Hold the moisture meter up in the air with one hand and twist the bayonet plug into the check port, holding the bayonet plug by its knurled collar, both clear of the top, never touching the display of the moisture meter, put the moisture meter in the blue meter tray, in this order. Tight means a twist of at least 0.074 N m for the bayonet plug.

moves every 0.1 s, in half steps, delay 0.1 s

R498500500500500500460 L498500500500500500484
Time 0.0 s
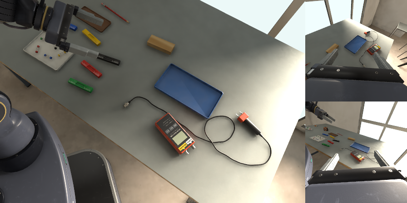C566 R510628240514523596597479491110e452553179 L470629357588546496498495400110e380549316

R496502509498494498460 L507508493502504502500
R491506525495486493460 L520520482503510505500
R485512544490476488500 L539536469504518509500
R480518559487466485460 L554550458508526512500
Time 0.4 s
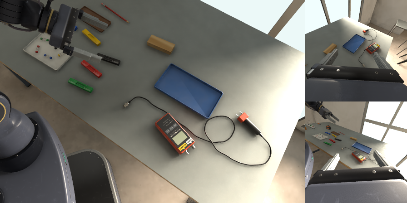C566 R508629244508525596597475498099e454554179 L473632354587549492493496400103e381549319

R478522569485460483460 L561560449509532514500
R477524573485458483460 L567564444511534517500
R477524571485458483466 L567566444511534517500
R478522569486458481500 L564564446511532515500
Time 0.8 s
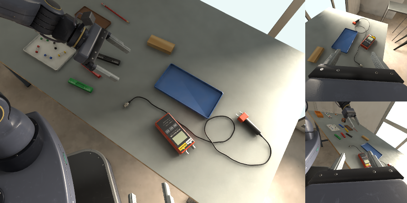C566 R504634259483536592589465530062e463557180 L487646343577560476470501405094e393551335

R475522570484456480500 L565564444511532517500
R476524569484458480500 L564562446509532516500
R479524565485460483500 L562562447509532514500
R479522565485458483500 L562564447511532515500
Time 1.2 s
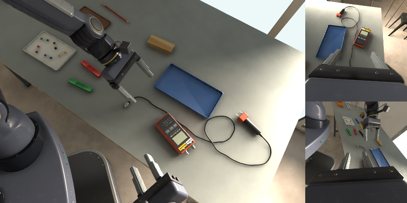C566 R499640275461551577567458561036e476561186 L502661331561570463446502416094e413558348

R479522563486458481500 L561562449511532517500
R479522563486460481500 L559558449509532516500
R483518554487466485500 L550548457508526512500
R488512538490474488500 L535536470507518507500
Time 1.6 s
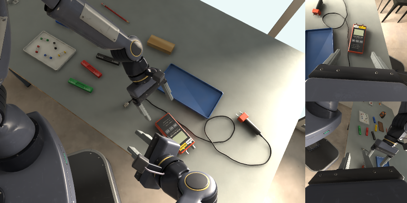C566 R495645289448564556539459583036e487565200 L516674320542580456427500431094e439566346

R491508523495484493500 L520522482505512505500
L508508491
hold
R498498500
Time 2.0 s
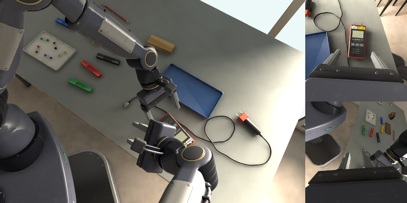C566 R494647293445568548529461588036e490567207 L520679316536582456422500437094e448571342

hold
L498498500
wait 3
R496496497 L496496499
hold
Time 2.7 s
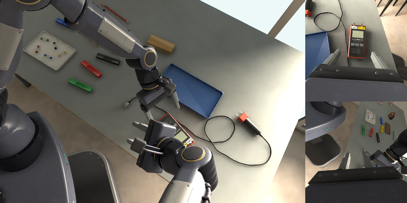C566 R494647293445568549529461587036e490567207 L520679317536582456423500437094e448570342

hold
hold
L501510494
L504522491
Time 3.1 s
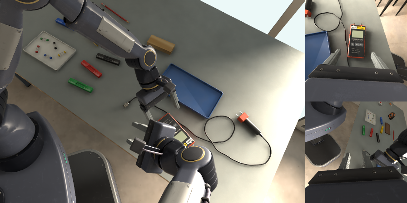C566 R494646293445568549529461587036e490567207 L520678317536582456423500437094e448570342

L507532487
L507540487500498500500
L502542490
L499534496
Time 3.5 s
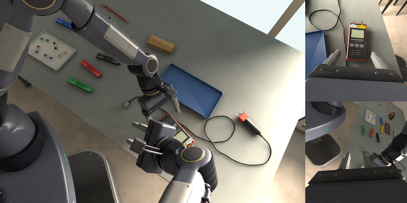C566 R494646293445568549529461587036e490567207 L521685314536582456423500436094e452575343

L498526498
L498516500
L498508500
hold
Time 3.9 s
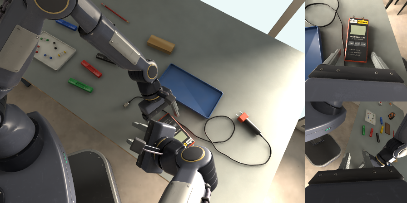C566 R494646293445568549529461587036e490567207 L522692314536582456423500436094e455579345

hold
L498498500500500500460
L498498500500500500460
L500498500500500500460
L500498500500500500460
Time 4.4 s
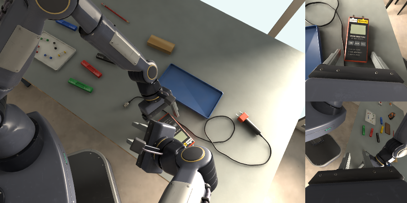C566 R494646293445568549529461587036e490567207 L521692314536582456423500436089e455580345

L498498500500500500460
L498498500500500498490
L498498500500500498490
L498498500500500500490
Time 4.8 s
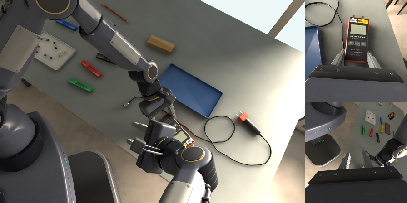C566 R494646293445568549529461587036e490567207 L522692314536582456423500436065e455580345

hold
hold
hold
hold
R494506507498496498500 L498486498
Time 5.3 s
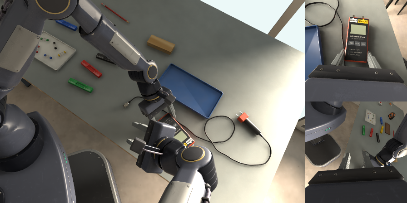C566 R494646293445568549529461587036e490567207 L522692314536582456423500436065e455580345

R493512515497490495500 L498470500
R493520525493482493500 L494448507498500500500
R491526533492478490500 L490434518495498503500
R488532540490476488500 L481442545490494508500
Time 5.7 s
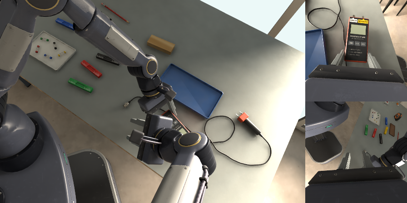C566 R493650297444572541518463591036e492568212 L521684315536582455423499436065e452575343

R489534543491472486500 L471456572485492513500
R488536547491470486500 L466466587481490514500
R488536547489470485500 L466468587481490514500
R489536545489470485500 L464468587483490515500
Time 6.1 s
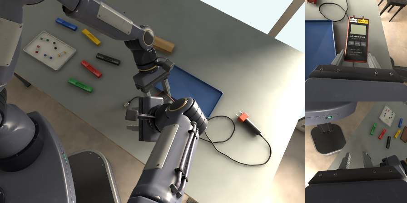C566 R491658307444580523495469595036e494574228 L515675331531580448428484432065e445571346

R492534541490472488500 L464468585482490517500
R491534543490472488500 L466468585480490516500
R491534543491470486500 L466468585481490514500
R491534543491470486500 L464468585483488515500
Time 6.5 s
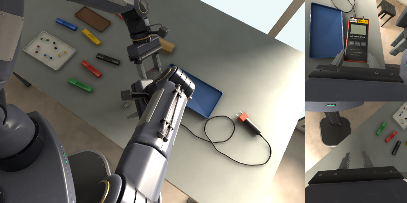C566 R489666317449586504471479593036e493582246 L507668350526575439437466431065e441573352

R491534543489470485500 L464466585482488517500
R493534544490472488500 L467468583482490517500
R493534544490472488500 L467468583483490515500
R494530540490472488500 L467468581483490515500
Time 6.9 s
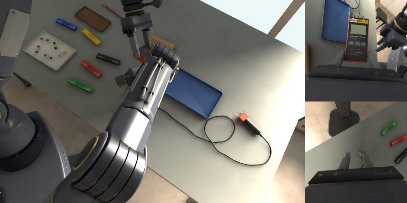C566 R488673327459590487449490586036e488592263 L500661369522570432448449431065e440579359

R495526536492476488500 L467468579483490515500
R496520528494482491500 L475474562485492511500
R496514518495486493500 L481482541490496508500
R497508505 L490488518495498503500
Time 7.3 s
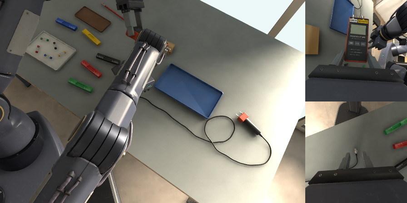C566 R487679335469592475435499576036e480605277 L494656385520564426458437435065e440589368

hold
R499498496
hold
hold
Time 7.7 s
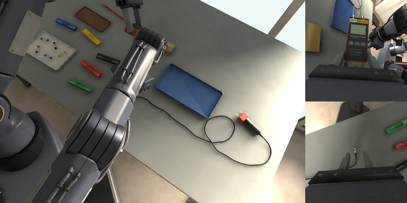C566 R487679336471592474434500575036e478608279 L493655387520563425459436435065e440591369

L498498498
hold
L498498498498500500500
hold
R499498496
hold
